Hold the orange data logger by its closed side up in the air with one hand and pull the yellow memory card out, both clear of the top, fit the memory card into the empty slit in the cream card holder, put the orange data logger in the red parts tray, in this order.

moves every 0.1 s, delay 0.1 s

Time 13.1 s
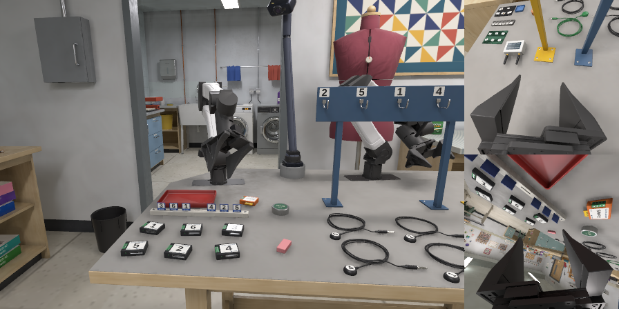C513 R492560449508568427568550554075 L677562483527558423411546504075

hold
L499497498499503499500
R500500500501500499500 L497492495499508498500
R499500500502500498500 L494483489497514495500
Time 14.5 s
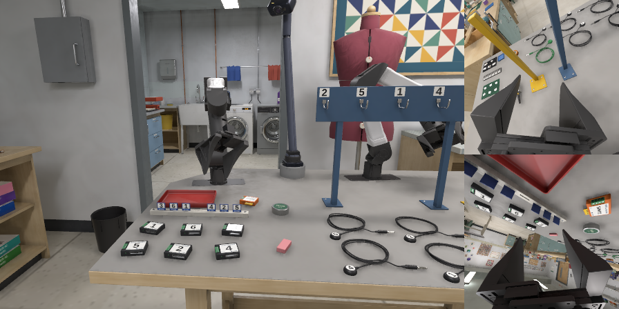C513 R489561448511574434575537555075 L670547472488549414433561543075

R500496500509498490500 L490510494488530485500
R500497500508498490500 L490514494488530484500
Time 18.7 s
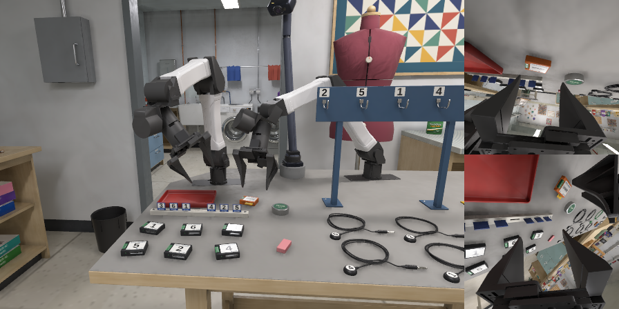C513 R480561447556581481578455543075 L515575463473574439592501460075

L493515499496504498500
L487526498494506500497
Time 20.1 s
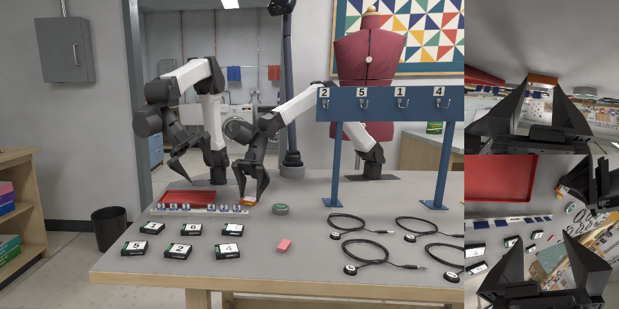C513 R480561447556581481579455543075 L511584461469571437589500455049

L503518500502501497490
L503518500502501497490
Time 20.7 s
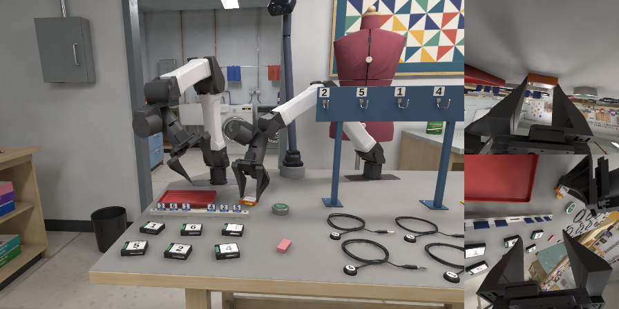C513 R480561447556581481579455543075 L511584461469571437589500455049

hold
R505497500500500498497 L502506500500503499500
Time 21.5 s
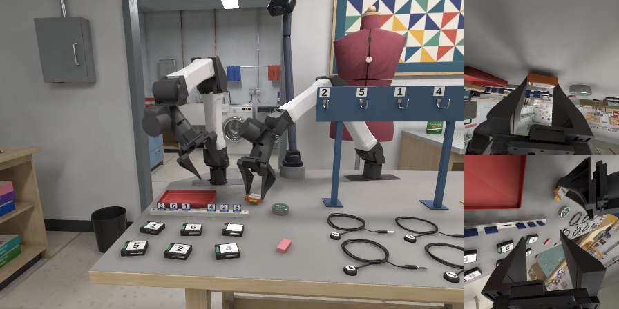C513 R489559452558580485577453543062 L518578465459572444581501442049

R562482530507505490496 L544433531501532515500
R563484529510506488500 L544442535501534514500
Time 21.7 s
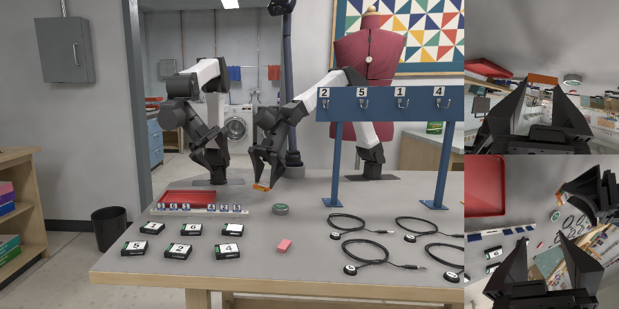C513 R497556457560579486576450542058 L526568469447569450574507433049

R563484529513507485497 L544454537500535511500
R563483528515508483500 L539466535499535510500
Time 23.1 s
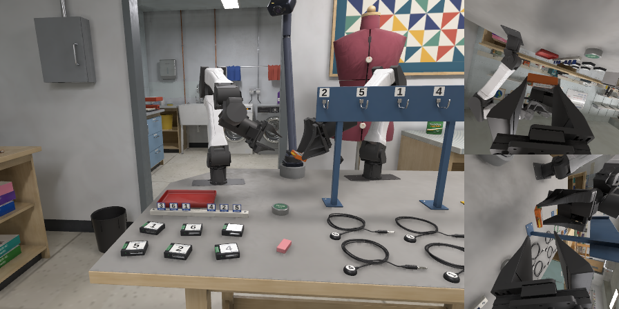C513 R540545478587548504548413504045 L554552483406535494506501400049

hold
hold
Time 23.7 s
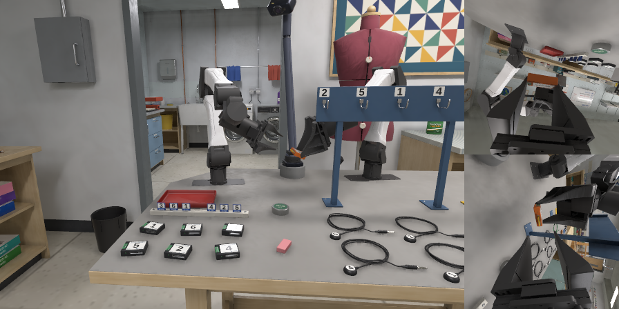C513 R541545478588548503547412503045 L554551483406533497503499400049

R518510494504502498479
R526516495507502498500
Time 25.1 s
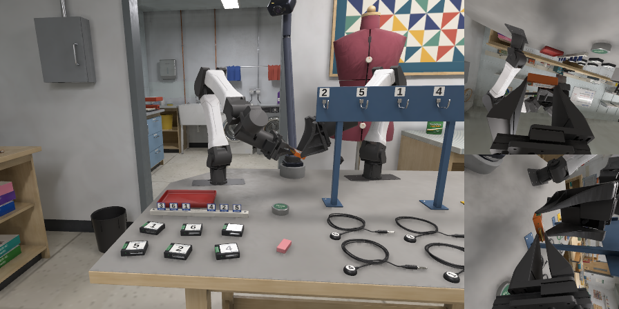C513 R553551480589545509545411496009 L554551483406533497503499400049

hold
hold
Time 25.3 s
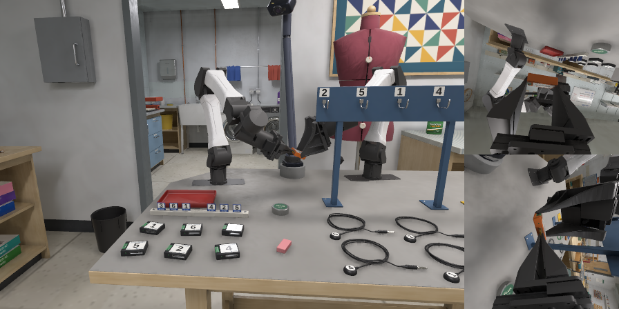C513 R553552480589545509545411496001 L554551483406533497503499400049

hold
hold
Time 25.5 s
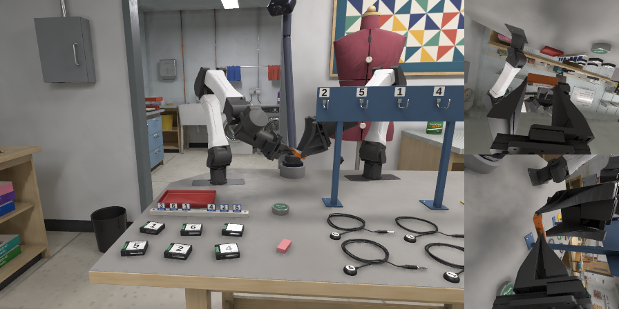C513 R553552480589545509545411496001 L554551483406533497503499400049

R500497500500500499500 L506507502501500498500
R498488499498500497500 L510517504504499494500
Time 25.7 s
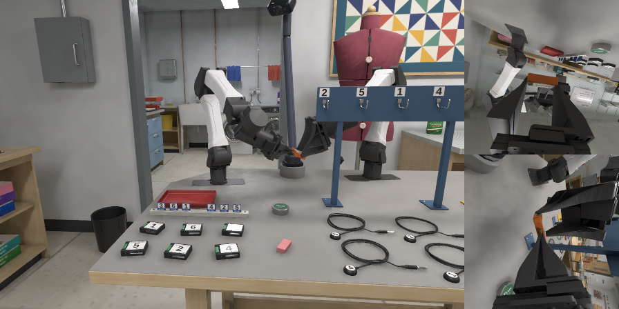C513 R553552480589545509545411496001 L554551483406533497503499400049

R497484499498499496500 L515528505507498490500
R494481499 L521539507510496485500
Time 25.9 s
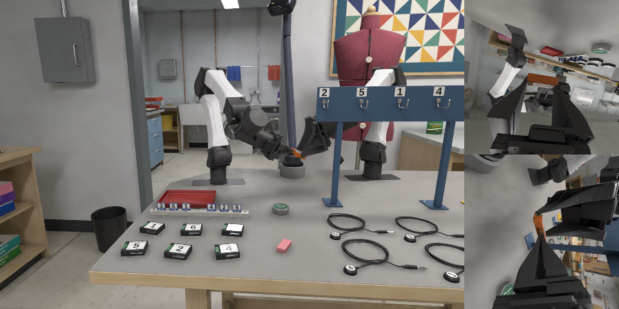C513 R553552480589545509545411496001 L554551483406533497503500400049

R489478500499499496500 L531553511514495479500
R482476499 L540566514517494473500
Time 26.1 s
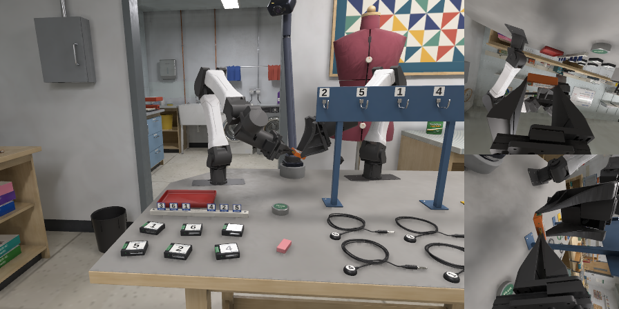C513 R552551479589545509545411496001 L554551484406533497503500400049

R477476498499500496500 L541567514517494472500
R475476498 L538564513516495474500
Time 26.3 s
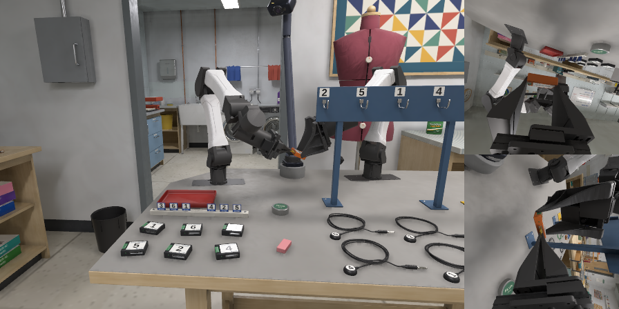C513 R550551479589545508546411495001 L554551484406534497504501400049

R477479499499499497500 L528550510512497480500
R482483502499497498500 L511522504504499492500
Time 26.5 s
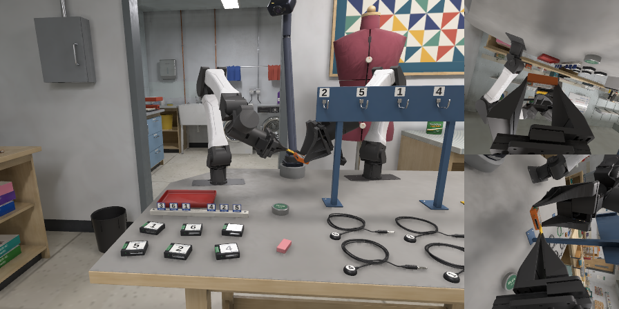C513 R546548477589545506545411494001 L560562486412547499507510401049

L492489495496501505500
R493494506500496499500 L484473490491501511500
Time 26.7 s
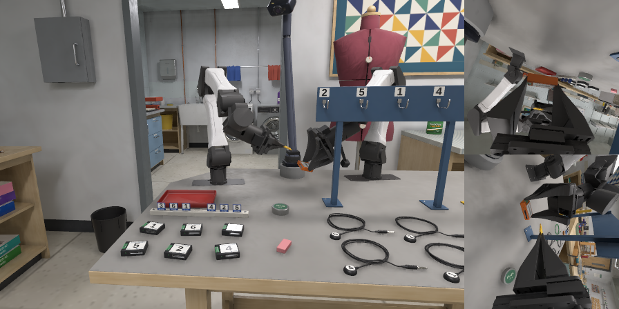C513 R544547477589545506545411495001 L561563486413549499507511401049

R496495504 L483473491491501512500
R498494502 L486476492493501510500
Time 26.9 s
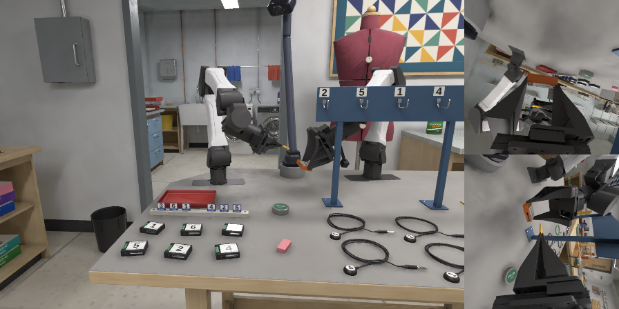C513 R543547478589545507546411495001 L560562486412547499507509401049

hold
L492483496
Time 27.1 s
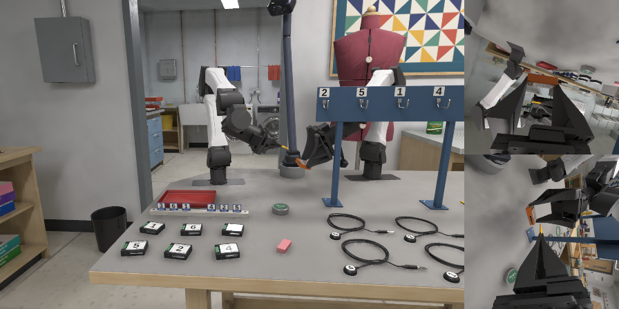C513 R542547479589546508546411496001 L558560485410544498506507400049

R500493498 L494486497
R497495496500502499500 L495490498498500503500
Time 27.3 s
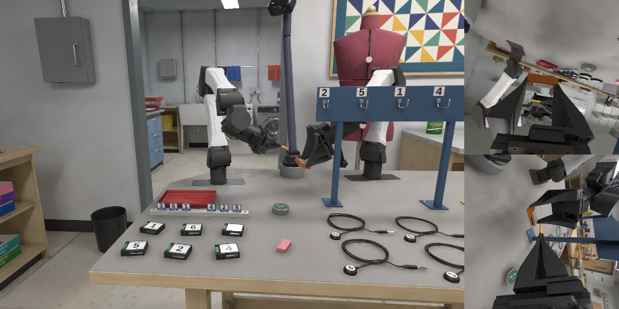C513 R542547479589546508546411496001 L558560485410543497506507400049

R493498494501505501500 L496494499499500501500
R485501490503511504500 L495496499499499500500
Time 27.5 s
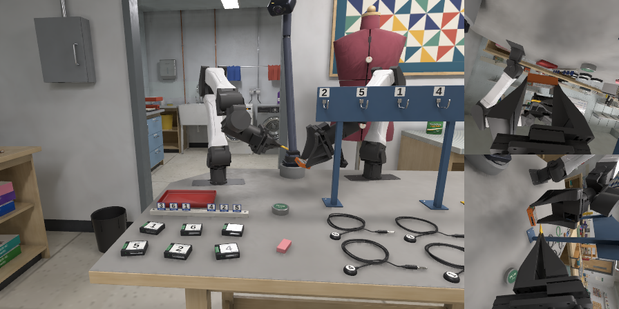C513 R542547478589546508546411495001 L558560485410543497506507400049

R478504486505516506500 L495498499499499499500
R472507484507521509500 L494499499499498498500
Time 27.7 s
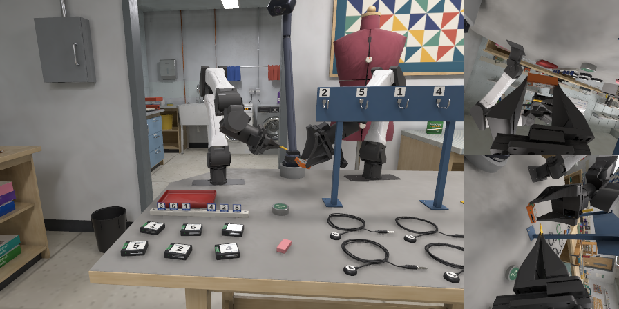C513 R541547477589546505546412493001 L558560485410543497506507400049

R468510483508524511500 L492500498
R466513483510526513500 L491500497499497497500
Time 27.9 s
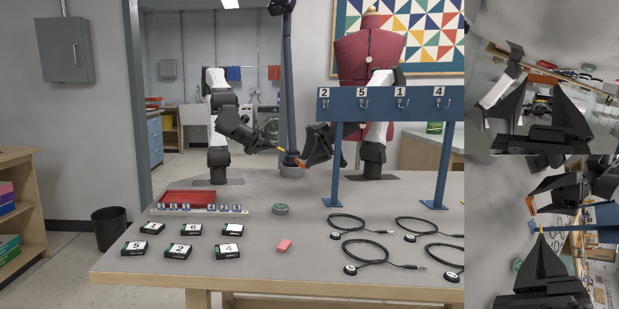C513 R537547474587548497548413487001 L558560485410544497506506400049

R464515484512527513500 L489498496499496497500
R464517484513527514500 L487496495499495497500
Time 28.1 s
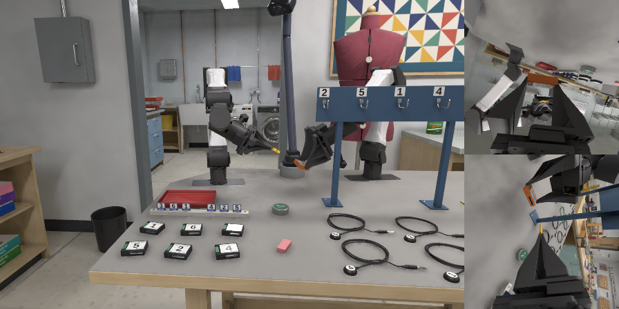C513 R533548470584552488550416480001 L557562485411546497507506400049

R463517484514528513500 L486495494499495497500
R463517485514528513500 L485496494499494497500
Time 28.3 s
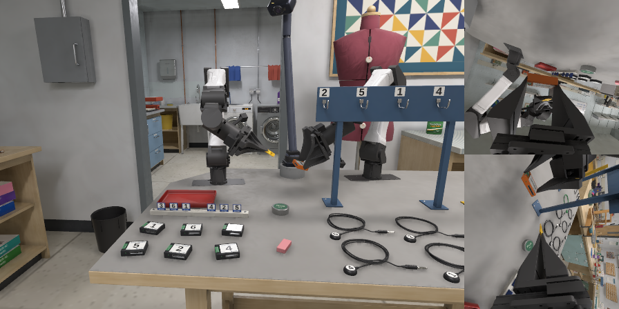C513 R527550467578558479551420468001 L555561485412547495508505400049

R463516484514528513500 L485497494499494496500
R462515484513528513500 L484498494498493496500
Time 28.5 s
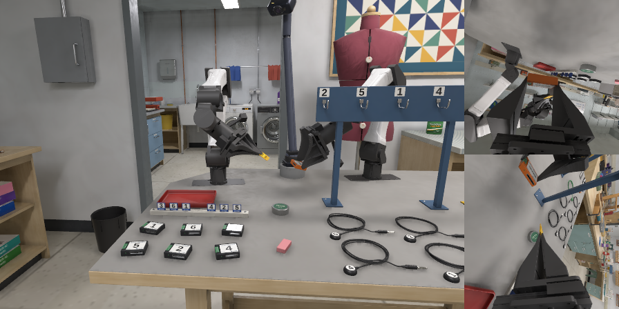C513 R522552464572563472550424458001 L554561484413548493510504401049

R462515483513528513500 L482497493498493495500
R461513482512529513500 L482497492498492495500
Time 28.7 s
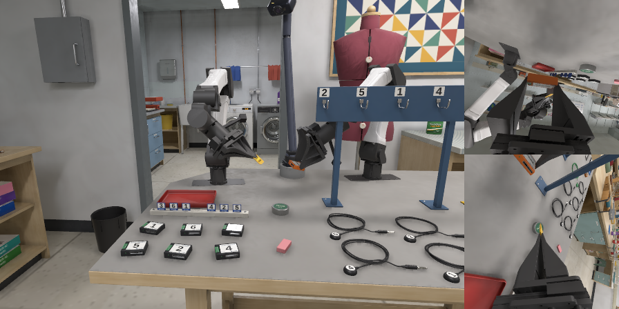C513 R518553462567567469549428450001 L552562484413549492511503401049

R461511481511529513500 L481497492498492495500
R460510480511529513500 L482497492498492495500
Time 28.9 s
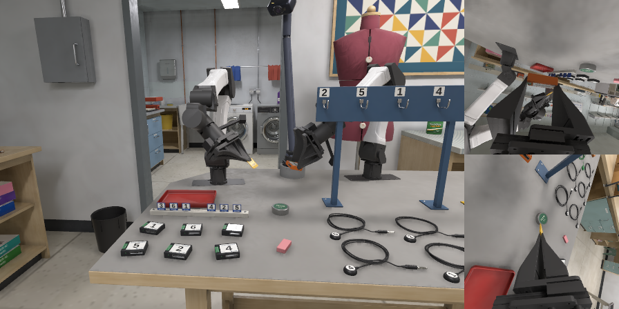C513 R514556460560572465546433441001 L550561484415551490513502401049

R459508478510529513500 L483498493498492495500
R458507476509530514500 L484499493498492495500
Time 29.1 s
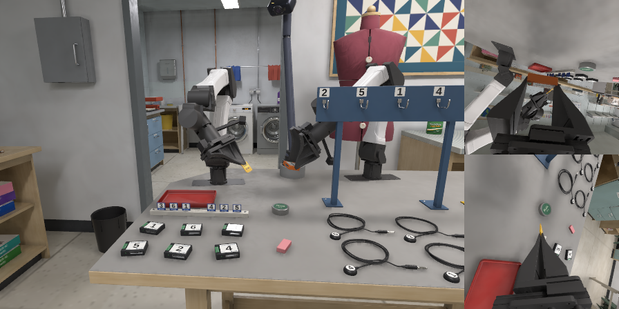C513 R508558458550578462540440431001 L547561483416553486516500401049

R457507474509530514500 L485499493499492495500
R456508473509530514500 L486499494499493495500
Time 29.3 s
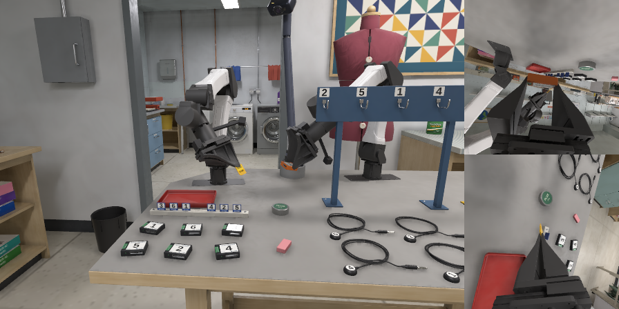C513 R503559455541582460535446424001 L545561482418555484519499402049

R454509472508531514500 L486498495499493495500
R453508471508531514500 L487498495499494496500
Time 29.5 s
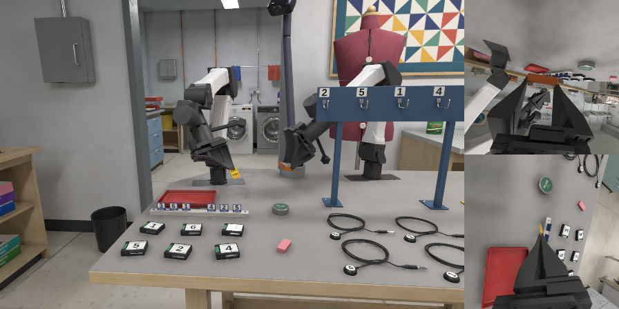C513 R500560454534585460530450419001 L543562481419556482520498402049

R453508471507531515500 L488498496499494496500
R453508471508531515500 L490499497
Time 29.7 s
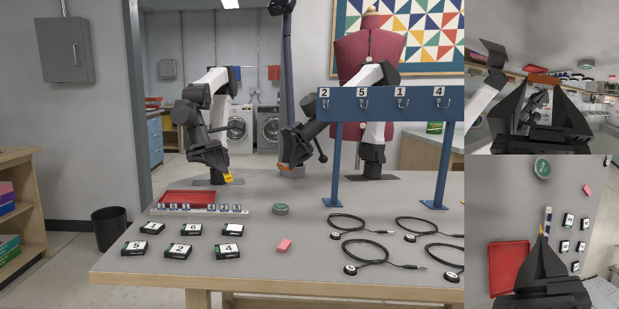C513 R495562451525589461523455413001 L542561481420557480522497403049

R452507471507531515500 L491499497499495497500
R451507468507532515500 L492499498
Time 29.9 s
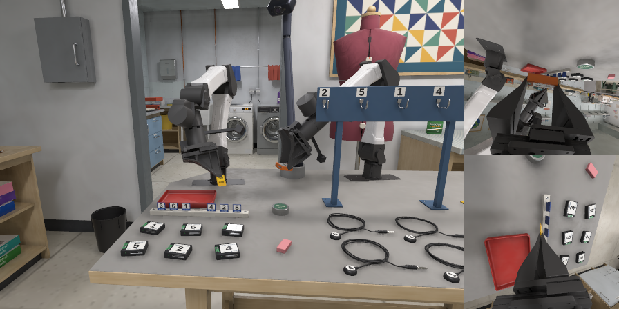C513 R489564447513592463513462408001 L540561480422558478524496403049

R452506466506531515500 L493499498
R460507466505524513500 L493498498500497498500
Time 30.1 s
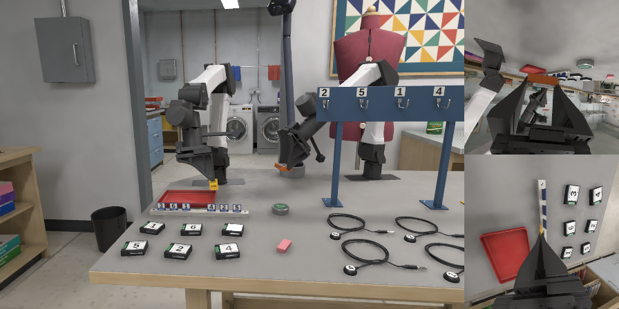C513 R485565445505594466506465406001 L540562480422559477525495403049

R471508469504517510500
R481506476 L494498499
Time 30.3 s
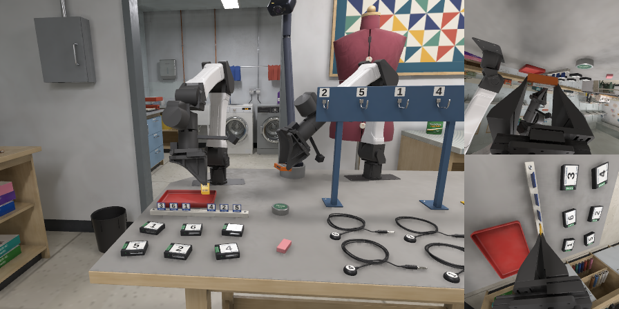C513 R480567441497595469497469405001 L540562480423559476526495404049

hold
R494499488499503503500
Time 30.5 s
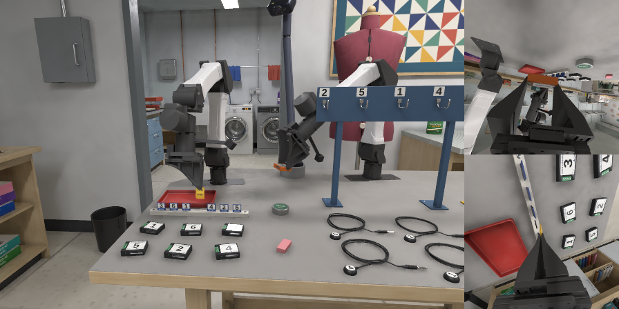C513 R478569438493596472493472404001 L539562480423560476526495404049

hold
hold
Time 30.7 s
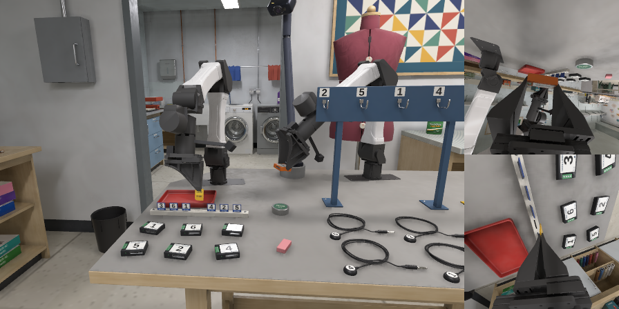C513 R477569438492596473493472404001 L539562480424560476526495404049

hold
R496506495501501501500
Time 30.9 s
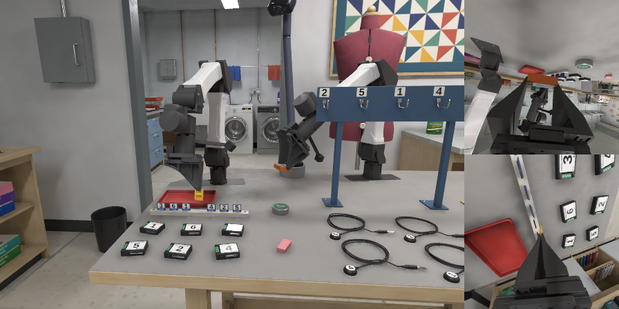C513 R477569438492596473493472404001 L539562480424560476526495404049

R496515500503501501500
R495522501505501501500
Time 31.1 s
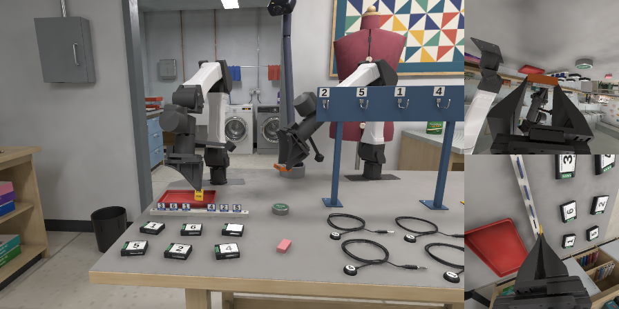C513 R477570438492596473493473404001 L539562480424560476526495404049

R494526501507501502500
R495528503508501502500
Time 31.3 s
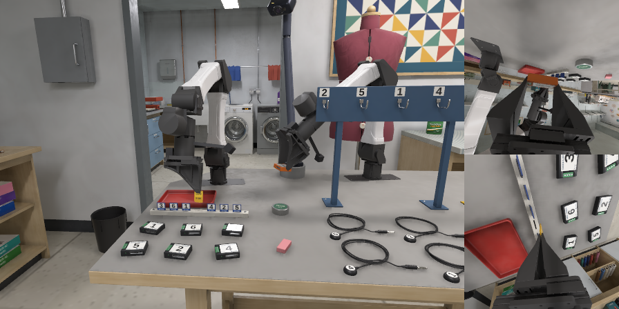C513 R477571438492596474493474404001 L539562480424560476526495404049

R497528504508501502500
R498525505507501502500
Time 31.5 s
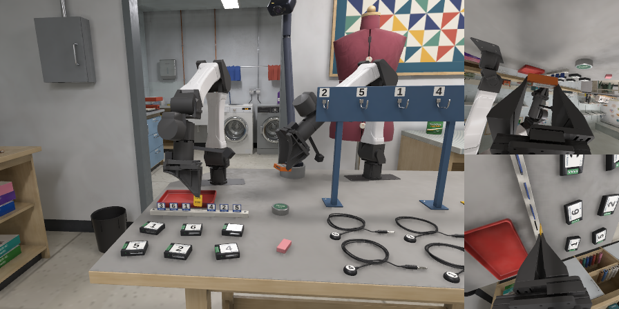C513 R476575438491597478492477403001 L539562480424560476526495404049

R500520506506501501500
R501512506507500501500
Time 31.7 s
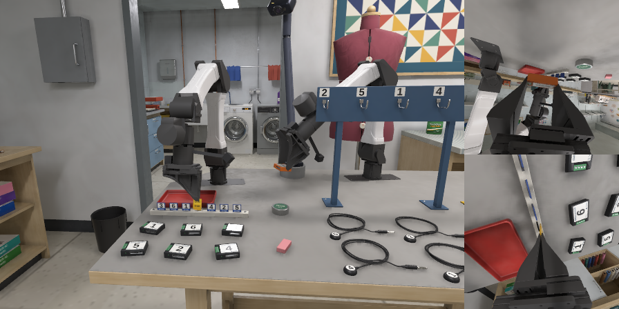C513 R476577439491598481492480402001 L539562480424560476526495404049

R501505508507500501500
R502505512510500500500
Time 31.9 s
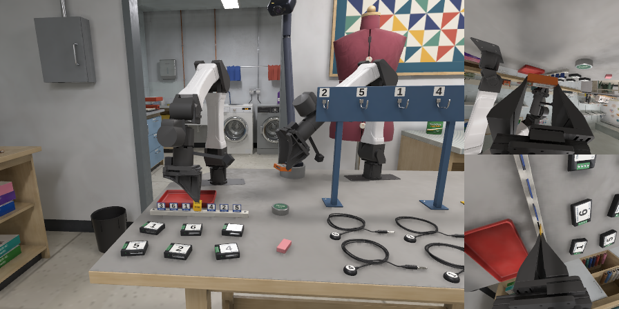C513 R476578439491598482492481402001 L539562480424560476526495404049

R503506518512499499500
R506507524515499498500
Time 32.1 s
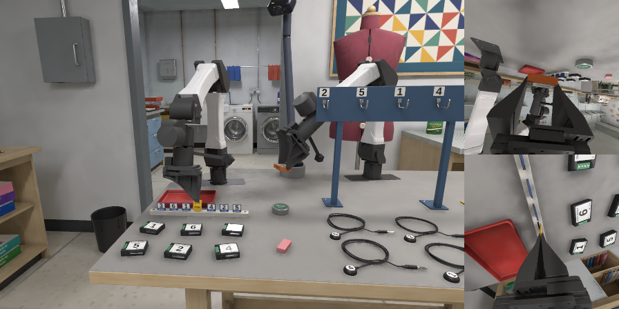C513 R476578439491598483492482402001 L539562480424560476526495404049

R509508529517499497500
R513507525517498494500
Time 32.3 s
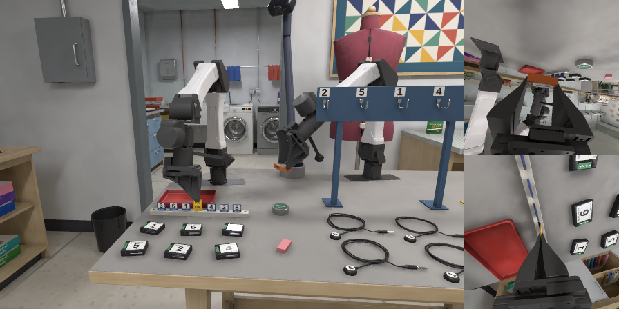C513 R476578440491598485492484402001 L539562480424560476526495404049

R517505516515498491500
R517505511515498490500
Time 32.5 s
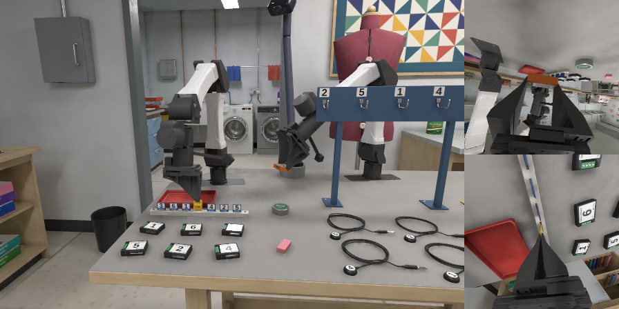C513 R476578440492599487492487401001 L539562480424560476526495404049

R515506506515498490500
R508507503
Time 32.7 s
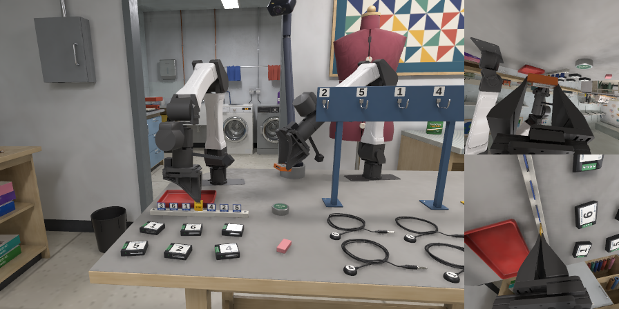C513 R477579440495599491492490401001 L539562480424560476526495404049

R502506500511498494500
R499505499508498496500
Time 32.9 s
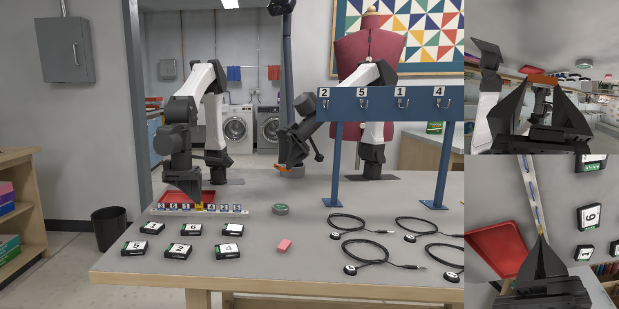C513 R477580439497600497492497400001 L539562480424560476526495404049

R496502498505498498500
hold
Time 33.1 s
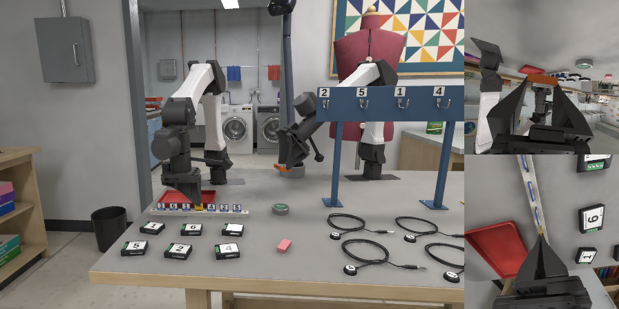C513 R476581439497600500492500400001 L539562480424560476526495404049

hold
R499499498500499500500
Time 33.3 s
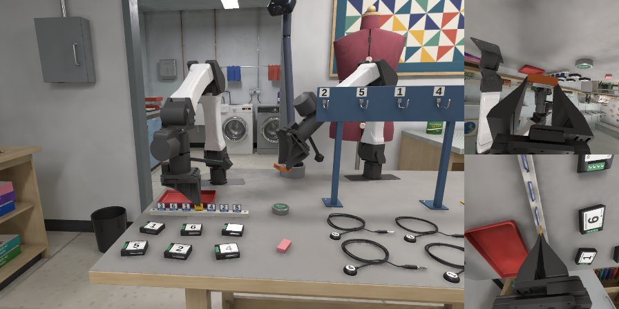C513 R476581439497600500493500400001 L539562480424560476526495404049

R500498498499500500521
hold
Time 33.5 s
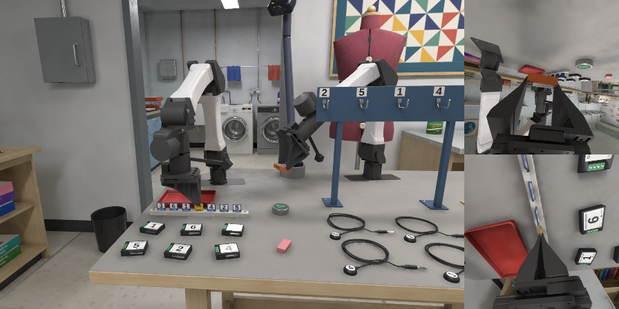C513 R476581439497600500493500400001 L539562480424560476526495404049

hold
hold
